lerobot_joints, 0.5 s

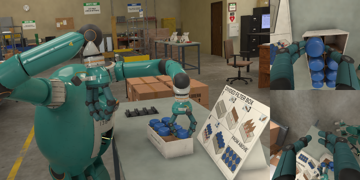R joints 105 101 -66 107 109 -106 -127, 380 -406 320, 11 -6 -99, -93 33 -13, 17, tips 0 -18 145, 12 16 146, -12 16 146. L joints 98 39 -78 85 -85 86 -81, 494 54 97, -1 0 -100, -84 -54 1, 46, tips 0 32 145, 12 -31 147, -12 -31 147. Torso joints 476. Base. Camera 808 -1084 576, -41 88 -23, 91 41 -7
{"right_j1.pos": 105.1, "right_j2.pos": 100.8, "right_j3.pos": -65.6, "right_j4.pos": 107.1, "right_j5.pos": 108.9, "right_j6.pos": -106.0, "right_j7.pos": -127.1, "right_grip.pos": 13, "right_thumb_x.pos": 0.0, "right_thumb_y.pos": -17.7, "right_thumb_z.pos": 145.5, "right_index_x.pos": 11.5, "right_index_y.pos": 16.5, "right_index_z.pos": 146.4, "right_middle_x.pos": -11.5, "right_middle_y.pos": 16.0, "right_middle_z.pos": 146.2, "left_j1.pos": 97.9, "left_j2.pos": 39.3, "left_j3.pos": -78.0, "left_j4.pos": 85.3, "left_j5.pos": -85.2, "left_j6.pos": 86.2, "left_j7.pos": -81.0, "left_grip.pos": 36, "left_thumb_x.pos": 0.0, "left_thumb_y.pos": 32.2, "left_thumb_z.pos": 145.2, "left_index_x.pos": 11.5, "left_index_y.pos": -30.6, "left_index_z.pos": 146.5, "left_middle_x.pos": -11.5, "left_middle_y.pos": -31.1, "left_middle_z.pos": 146.8, "t1.pos": 476.3, "forward.pos": 0.0, "left.pos": 0.0, "turn_left.pos": 0.0}

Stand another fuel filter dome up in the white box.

{"right_j1.pos": 105.1, "right_j2.pos": 100.8, "right_j3.pos": -65.6, "right_j4.pos": 107.1, "right_j5.pos": 108.9, "right_j6.pos": -105.9, "right_j7.pos": -127.1, "right_grip.pos": 14, "right_thumb_x.pos": 0.0, "right_thumb_y.pos": -17.8, "right_thumb_z.pos": 145.5, "right_index_x.pos": 11.5, "right_index_y.pos": 16.9, "right_index_z.pos": 146.3, "right_middle_x.pos": -11.5, "right_middle_y.pos": 16.0, "right_middle_z.pos": 146.2, "left_j1.pos": 97.8, "left_j2.pos": 39.3, "left_j3.pos": -78.0, "left_j4.pos": 85.2, "left_j5.pos": -85.2, "left_j6.pos": 86.2, "left_j7.pos": -81.0, "left_grip.pos": 51, "left_thumb_x.pos": 0.0, "left_thumb_y.pos": 43.9, "left_thumb_z.pos": 145.3, "left_index_x.pos": 11.5, "left_index_y.pos": -41.7, "left_index_z.pos": 146.5, "left_middle_x.pos": -11.5, "left_middle_y.pos": -42.1, "left_middle_z.pos": 146.8, "t1.pos": 476.4, "forward.pos": 0.0, "left.pos": -0.2, "turn_left.pos": 0.0}
